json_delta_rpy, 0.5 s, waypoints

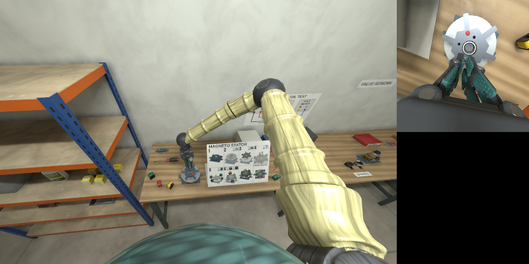R 677 -69 101, -4 -10 -99, 4 99 -10, 8. Base. Camera 133 -17 877, 73 -15 -66, -21 -98 0

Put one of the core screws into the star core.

{"arm": {"position": {"x": -0.9, "y": -0.6, "z": -2.7}, "rotation": {"roll": 0.1, "pitch": 0.0, "yaw": 0.0}, "grip": 0.00}}
